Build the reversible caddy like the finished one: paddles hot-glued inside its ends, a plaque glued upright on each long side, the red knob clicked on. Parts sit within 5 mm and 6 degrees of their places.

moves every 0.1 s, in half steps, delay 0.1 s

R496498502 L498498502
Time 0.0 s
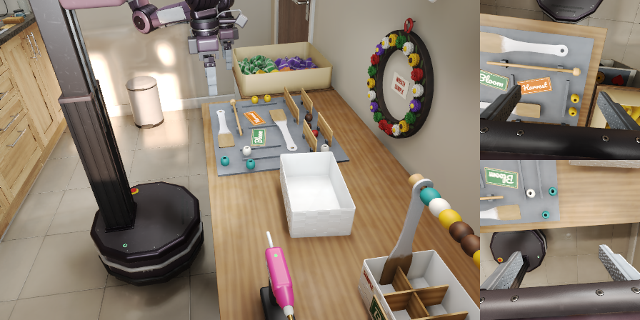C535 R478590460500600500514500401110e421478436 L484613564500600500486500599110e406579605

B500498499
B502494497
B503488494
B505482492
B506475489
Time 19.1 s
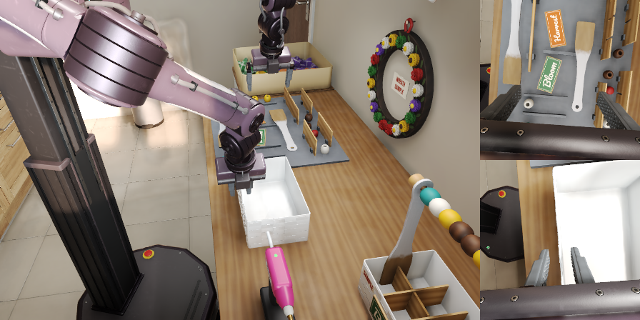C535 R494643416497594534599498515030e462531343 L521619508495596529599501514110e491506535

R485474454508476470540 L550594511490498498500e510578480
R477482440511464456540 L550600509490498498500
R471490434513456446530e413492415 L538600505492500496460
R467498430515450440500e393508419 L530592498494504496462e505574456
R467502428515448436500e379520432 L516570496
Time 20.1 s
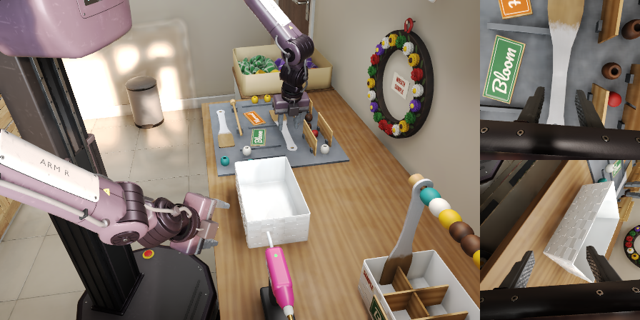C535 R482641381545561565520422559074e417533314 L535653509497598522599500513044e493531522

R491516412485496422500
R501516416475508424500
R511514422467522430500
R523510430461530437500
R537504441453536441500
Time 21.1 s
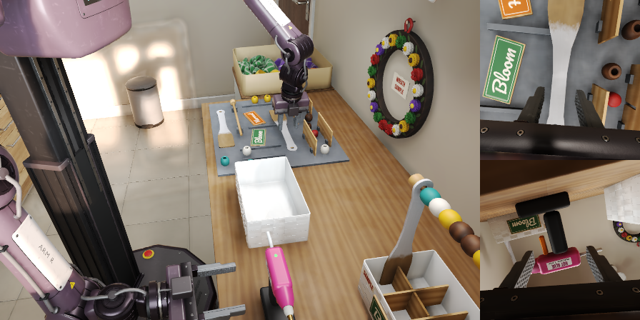C535 R497643346598505517483493598074e409569340 L535653509497598522599500513044e493531522

R522490500492508492500
R508496502498502498500
hold
hold
hold
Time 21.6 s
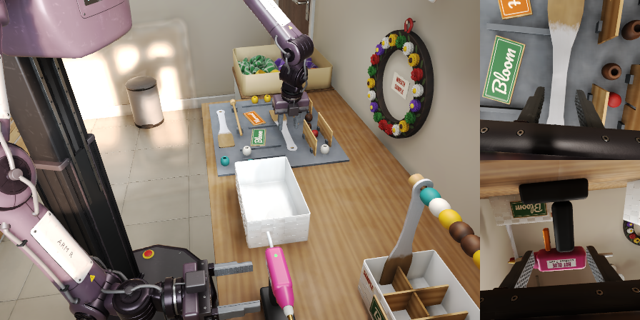C535 R501641346599500513487500599074e410571342 L535653509497598522599500513044e493531522

hold
hold
R500498502
hold
R500500502
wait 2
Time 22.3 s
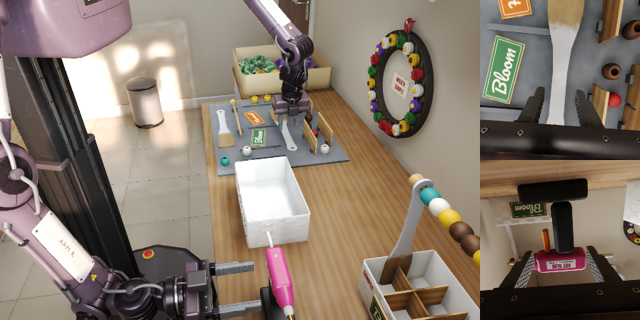C535 R502641346599500513487500599074e410571343 L535653509497598522599500513044e493531522

R504498502 L496504502
R514500504500502500500 L496512504
R526500504 L496522506
R534500506 L496528508
R538498505 L496528506
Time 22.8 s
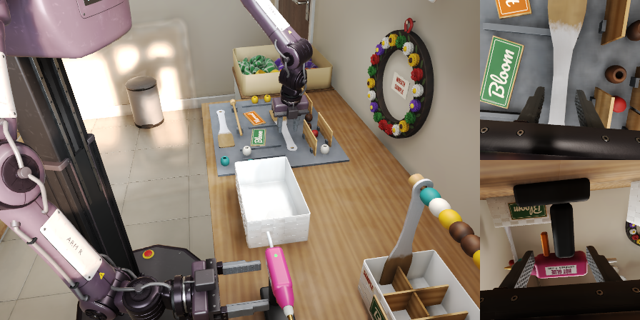C535 R507642347599500512488500599074e413572345 L535658511497598522599500513044e493534520

R536496506 L496524506
R532496504 L496516504
R530496504 L496510502
R522496504
R512498504
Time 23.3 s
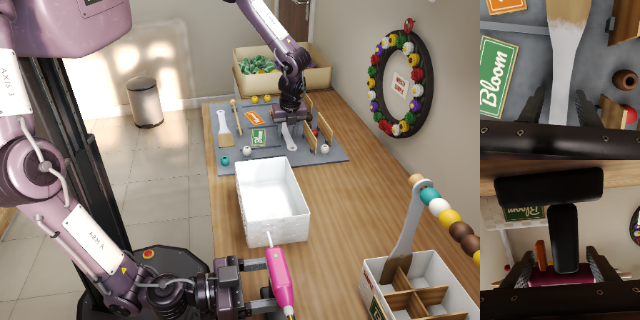C535 R517641348599500512488500599074e418573349 L534663512497598522599500513044e492538518

R504496502 L498498500
R500496500
R498498500500500498500
R498498500500500498474 L498498500500500500460
L498498500500500500460
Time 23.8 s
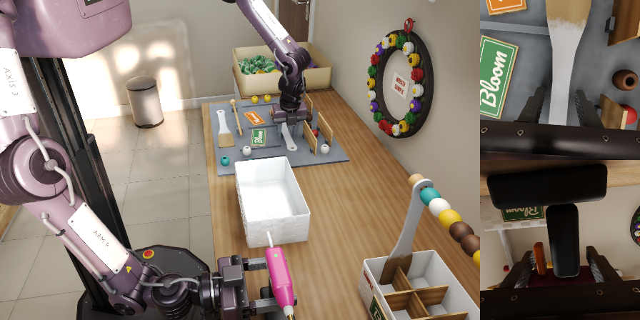C535 R517641348599500512488500599074e419574350 L534663512497598522599500513044e492538518

L496498500500500500460
L496498500500500500460
L498498502500500500473
hold
hold
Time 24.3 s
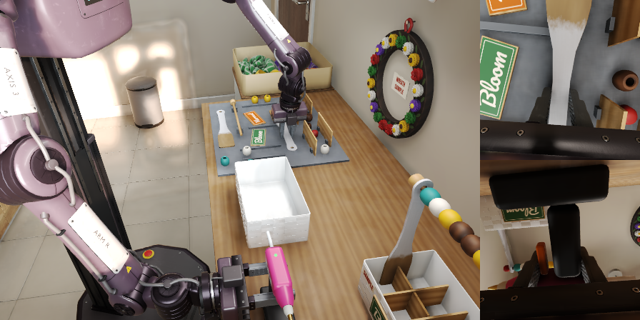C535 R517641348599500512488500599050e419574350 L534663512497598522599500513025e492538518

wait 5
R496496500 L498498498
hold
hold
hold
R498490500 L496490500
R498482500 L496480500
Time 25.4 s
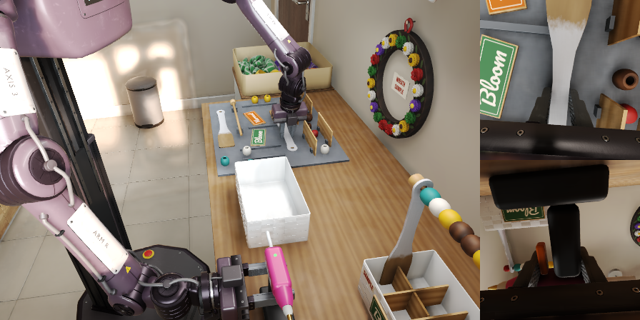C535 R517641348599500512488500599050e418573348 L534662511497598522599500513025e492537519

R500470504 L498464498494498500500
R500460512504500500500 L496448492488498500500
R500448528508500502500 L490432480472500500500
R503440546510498504500 L484418466456500503500
R505436560516498504500 L477410454444496505500e455448585
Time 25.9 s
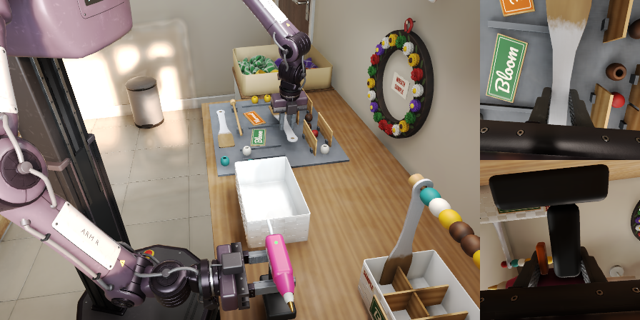C535 R518631352599501512488496599050e416563334 L533649508497600506599503513025e488526535

R509436568524498502500 L473406442436496505500e449460577
R509438574532498502500 L469404434432496505500e437474571
R509442576540500501500 L467404432430494503500e439482561
R507450578548498505500 L463410431430492499500
R503458582552496509500 L459416429430492493500
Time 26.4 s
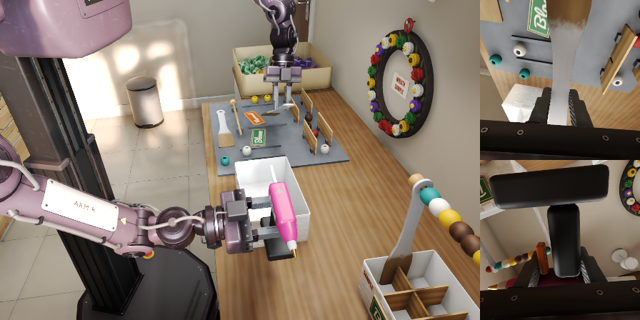C535 R521615372599500513488466593050e416559330 L526623491495585447598514513025e470518555

R499472586550496517500e510502504 L453426429432492487500
R497484590548494527500 L449436429434492481500
R495498592542494535500 L447454429438494477500
R491510592537494542500 L445470433442496477500
R489522590531494542500 L453486447454498481500
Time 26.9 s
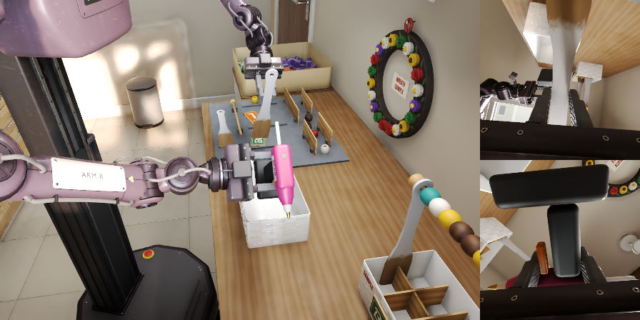C535 R521611397596518520500427568050e418560331 L513606472509539408599506512025e458521561

R489532582527496538500 L465498462466498488500
R489538566520500530500 L480502478480498494500
R491540546514500522500
R492538522510500512500
R496534500e508506512
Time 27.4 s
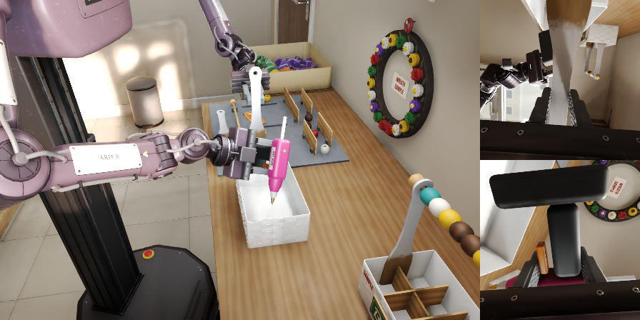C535 R519621416587540527522417552050e421564337 L507606465513517402599501513025e459527559

R498530490502500502500 L496498496
R500524488
R498516490
R498510494
hold
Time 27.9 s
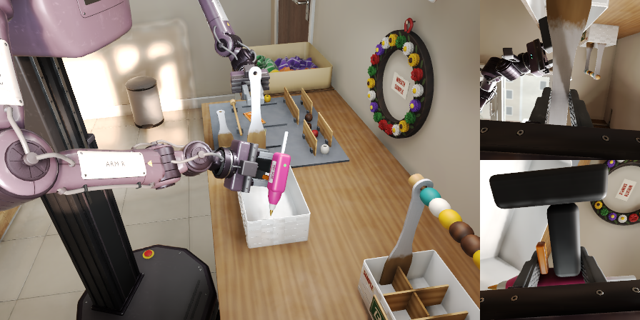C535 R519629414587541528523417551050e422565338 L507606465513517402599501513025e459527559

hold
hold
hold
R498498496
hold
L498498496
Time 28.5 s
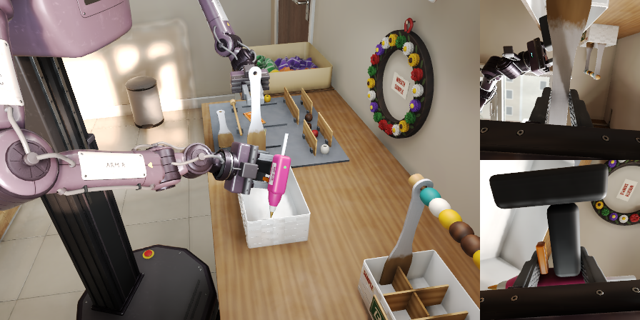C535 R519629414587541528523417551050e422565338 L507606465513517402599501513025e459527559

hold
hold
hold
R496504494500500500494
R494510492
R494512492500500502500
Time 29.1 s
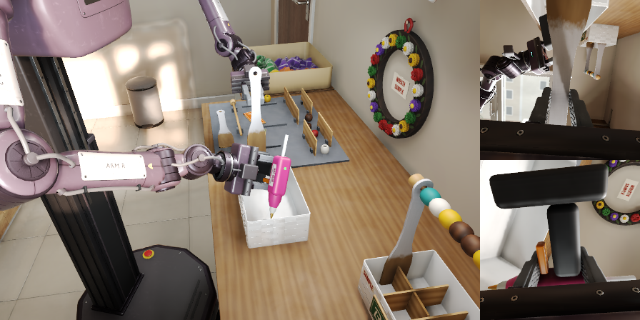C535 R519631413587541528523417551048e421565338 L507606465513517402599501513025e460527559

R494510494502500502494
hold
R498500498
R502498500
R504496500500500500494
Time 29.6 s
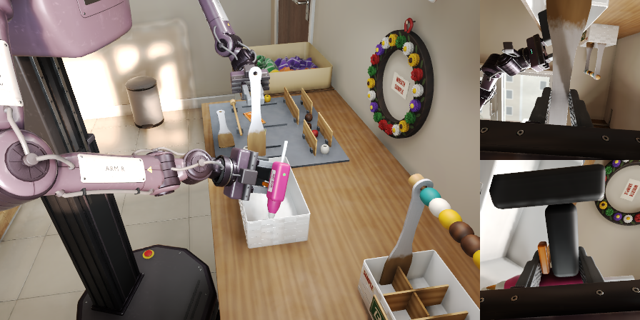C535 R519633412586542528524417551045e421565339 L507606465513517402599501513025e460527559

R506496500
R506496500500498500504
R506496500
R506496498
R506498500
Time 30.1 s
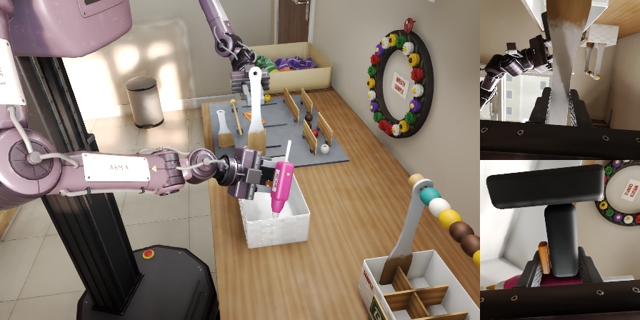C535 R521632412586542528523418552045e423565339 L507606465513517402599501513025e460527559

R506498500
R506498500
R506498500
R504496500
R504496500
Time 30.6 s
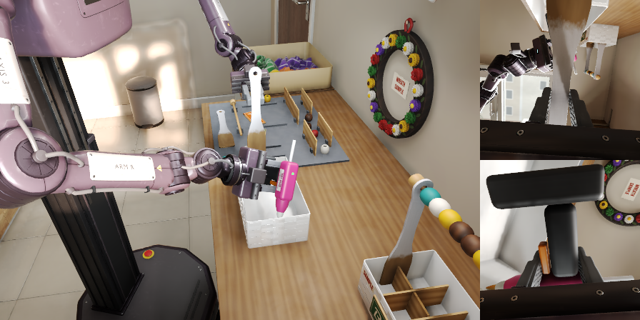C535 R524632413586542528523418552045e424566340 L507606465513517402599501513025e460527559

hold
hold
hold
R498498498500502500509
R502498498
R504498500
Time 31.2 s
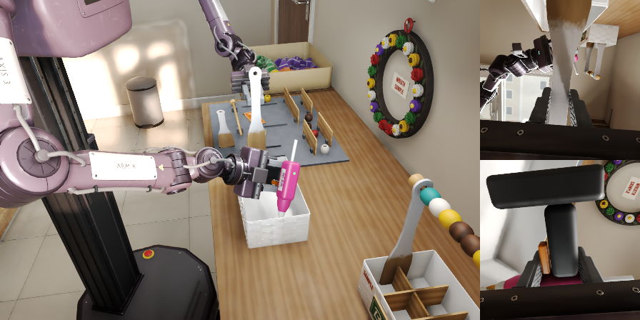C535 R525632413586542527524418552045e424566341 L507606465513517402599501513025e460527559

R506496500
R506496500502500500509
R504498500
R502498500500500500509
R504496500
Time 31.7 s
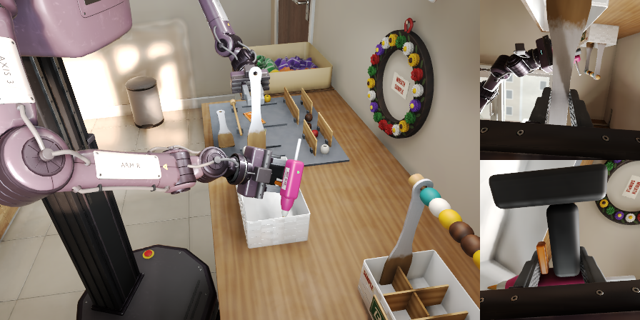C535 R527633413586542528524418551050e425566341 L507606465513517402599501513025e460527559

R502496498500500500509
hold
R496498498502500498509
hold
R496498500500500500509
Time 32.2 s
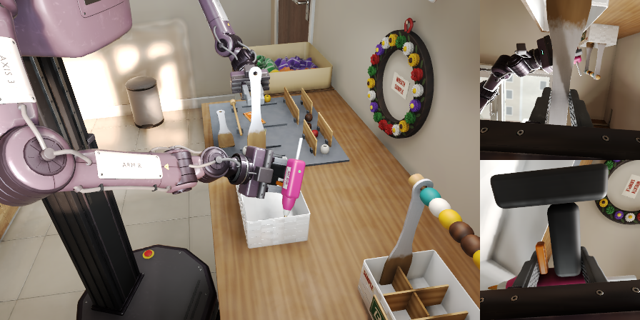C535 R527633413587541528523417551051e426566342 L507606465513517402599501513025e460527559

hold
hold
R498486502500498500506
R498476506
R494462512502500500500
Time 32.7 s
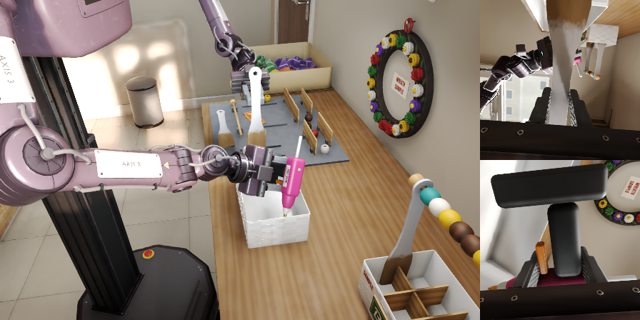C535 R527630414586542528523418552052e426566341 L507606465513517402599501513025e460527559

R488450514
R470450510 L496492496
R446458501 L496486492
R422470487 L498472486
R406478477e455478461 L500460478
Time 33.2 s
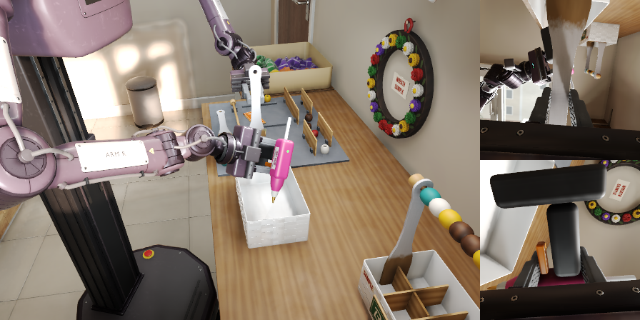C535 R516619415586542528524418551050e420562334 L507603463513517402599501513025e459526560

R396484475 L500454470
R402484477 L501452460
R418486481 L505462444
R440490485 L509474424e534514480
R468494492 L511486406
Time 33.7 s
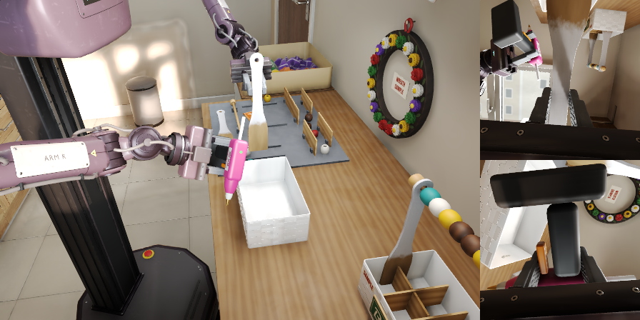C535 R492615410586542528523417551050e407556326 L508592449513517402599501513025e461525559

R488498496 L513494394500500498500
L512498390
R496498500 L510498390
L511498392e555538435
L511498394500500500500
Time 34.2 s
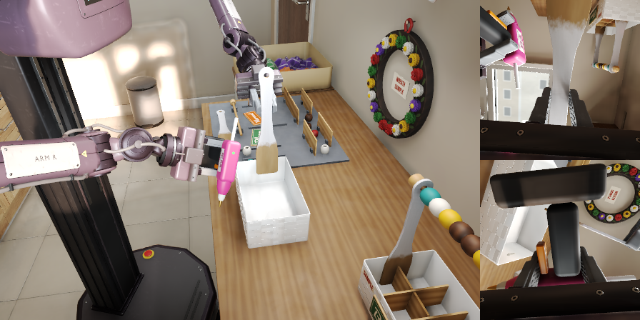C535 R491615409586542528523417551050e406556326 L513592416512517402599500512025e476536544

L511506404
L509520420
L505538442
L501556462
L502566476
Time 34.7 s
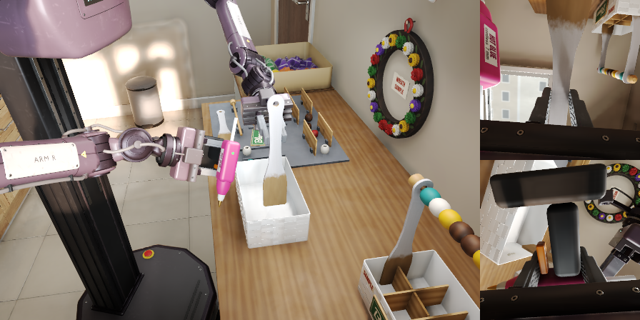C535 R491615409586542528523417551050e406556325 L515600398512517402599500512025e483547527

L502568482e501534452
L500564484
L500556484
L500540488
L498526492
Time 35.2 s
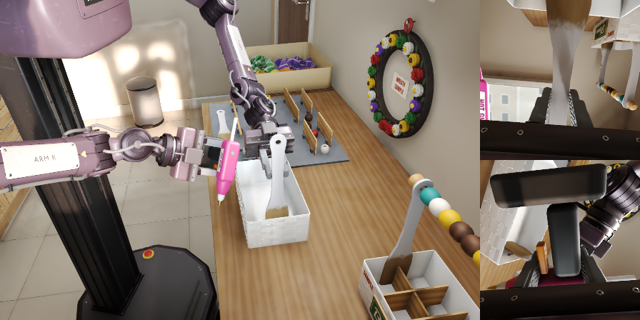C535 R491615409586542528523417551050e406556325 L516617393512517402599500512025e482556516

L498514496
hold
L498500502
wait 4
L498498502
R498498504 L498498504
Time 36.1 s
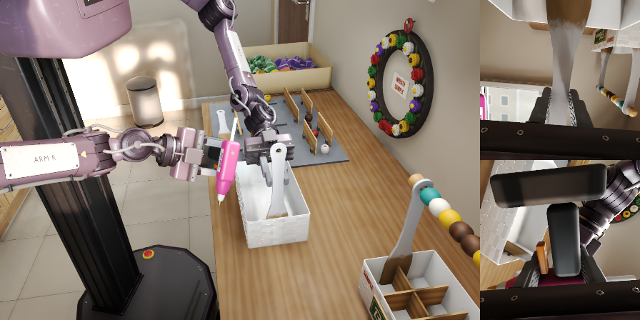C535 R491615409586542528523417551050e406556325 L516619392512517402599500513025e481557514

hold
hold
L498498502
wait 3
L498496502
L498496500502500500500
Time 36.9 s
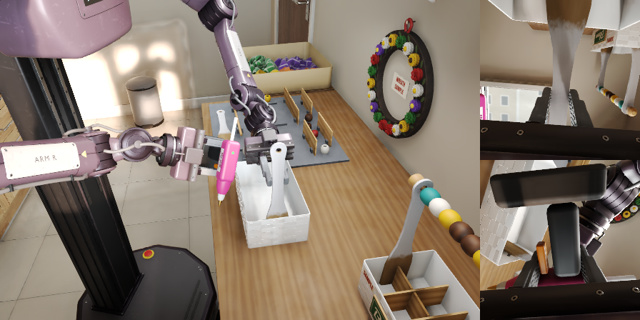C535 R491615410586542528523417551050e406556326 L516619393512517402599500512025e481557515

L500496500
L500496498
hold
L500496496
L500498492
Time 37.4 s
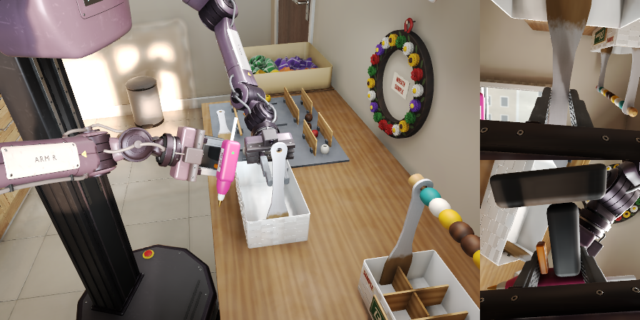C535 R491615410586542528523417551050e406556326 L516618392512518402599500512025e482557514

L498498492
L498498494
L498500494
L498500496
L498500498
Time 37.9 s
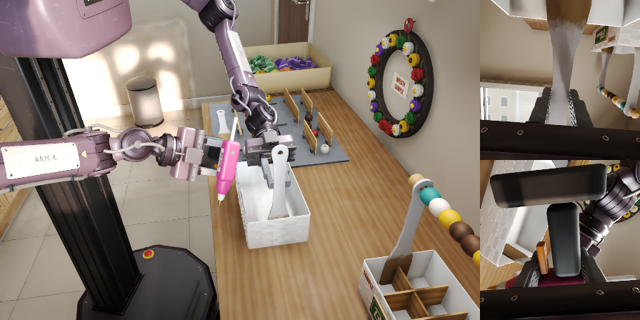C535 R491615410586542528523417551050e406556326 L516618390512518402599500513025e482557512

L500500498
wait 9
L498498502500500500515
hold
hold
hold
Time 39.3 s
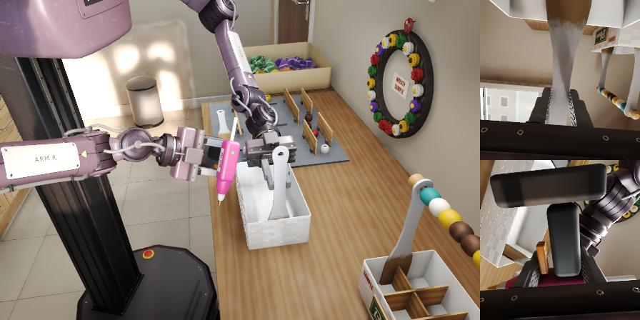C535 R491615410586542528523417551050e406556326 L516619389512518402599500513025e482557512

hold
hold
hold
hold
L496494508
L494486520
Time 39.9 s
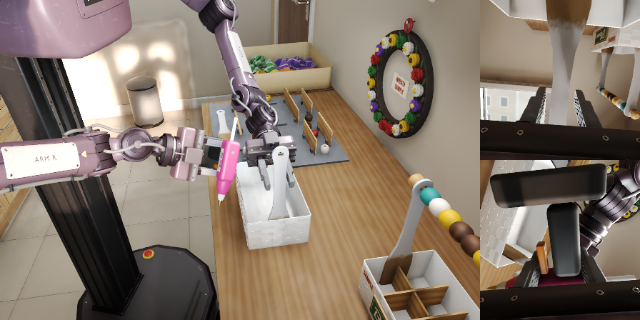C535 R491615409586542528523417551050e406556326 L516618390512518402599500513040e482557513

L495478538
L497474556502500498504
R498494502 L501476578502502496500e501462560
R500488498 L503484596504502494500e495458566
R508472488502502500500 L508492610504502492500e485458570
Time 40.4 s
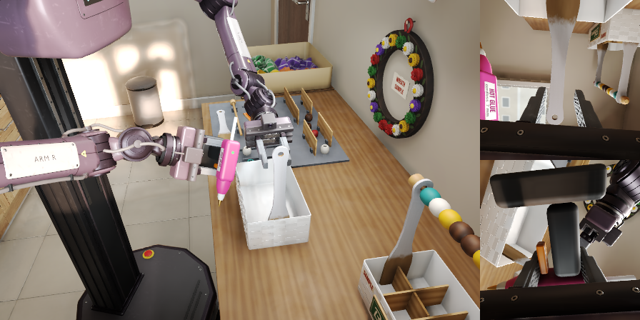C535 R491614409586542528523417551050e406555325 L516613408512520403599497512044e481549528

R516456476506504502500 L508496620506504490500e479458568
R524438466508504504500 L508498622506504488500e477454564
R529426460508506504500 L510500620508504488500
R535420460510508502500 L508502620508504488500
R537420461510508504500 L508500620508504488500
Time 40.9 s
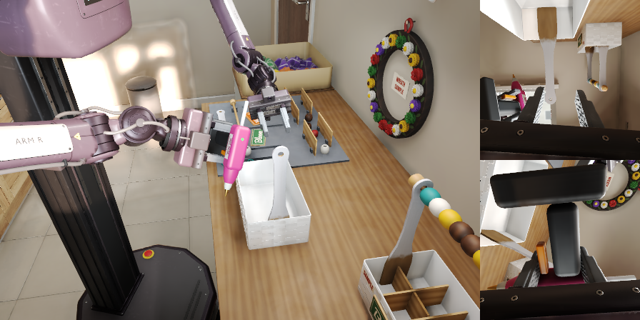C535 R500595399587542527529414543050e405543317 L520613445512526404598484508044e474536546

R542420467510508506500 L506502622510506488500
R548422471512510506500 L508504622512506486500
R552424475514512506500 L508506622512506486500
R554424479516512506500 L506506622514508486500
R558426485516512508500e538480495 L504508622514510484500e484470514
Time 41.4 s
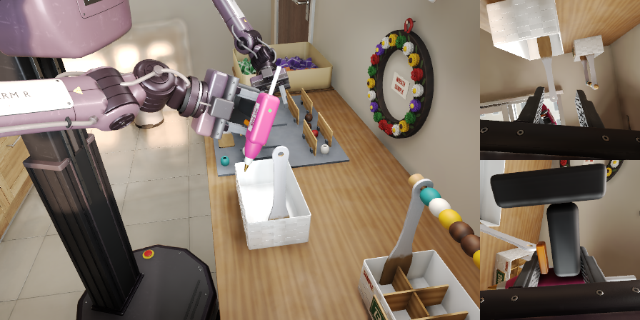C535 R513576392587544523537412530050e407532313 L522614476510535407596472500044e465526556

R562430491518514508500e554490503 L504508622516510482500e488474510
R566436499520516508500 L504510620518512480500e490478510
R568440507522518510500 L502512622518512480500e494484506
R570446517522520510500 L500514622520514478500
R572452527524520508500 L500516622524518476500
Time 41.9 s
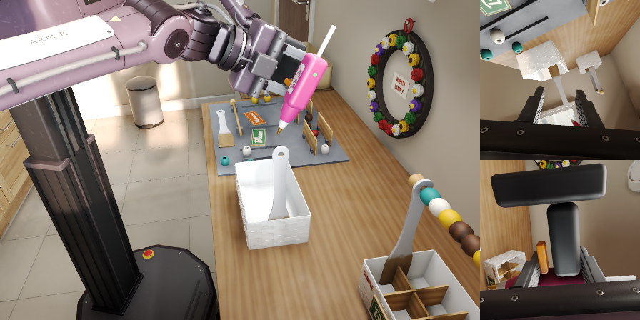C535 R533559393586547518547412507050e426533317 L523618511508548413588455483044e462520559

R571464539526520508500 L496518620526522476500
R565478547528522506500 L494520620526524474500
R553498557530522502500 L492524620530528470500
R539516563530520500500 L486528620534534468500
R521536564526516498500 L482532618536542464500
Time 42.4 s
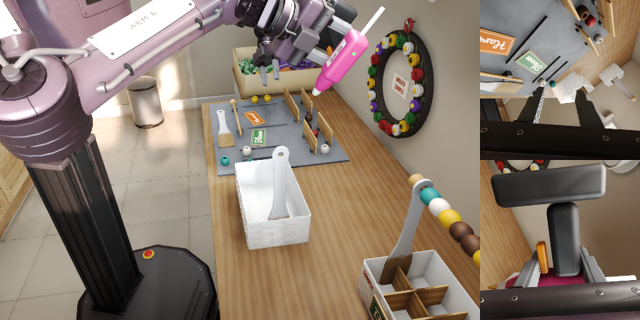C535 R550556408587547513549417474050e447542333 L522625546503569427565443449044e466519558

R503552560524514496500 L476536612537550461500e516522486
R485564556522512496500e516512524 L469540602539556461500e510522490
R471570548520510496500e514504518 L465542588542560463500e504518494
R463576539516508496500e512504518 L455544577542570463500e498512500
R456578535514506498500e514506522 L451544559538572465500e486504508
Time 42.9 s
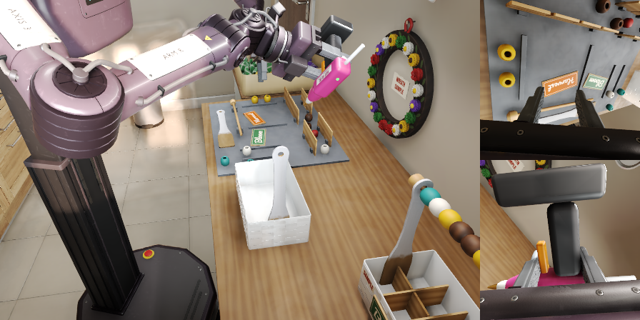C535 R547574423590542511542422453050e451545339 L514637573500590456505456410044e467522556

R450576531512506498500 L449542537532572470500e480498514
R448574525510506498500 L442540519528574474500e472496518
R446574523508504498500 L438538495524576478500e464494520
R446574519506502498500 L434534475522578482500e462484519
R442574515506502498500 L433528449520578484500e464482518
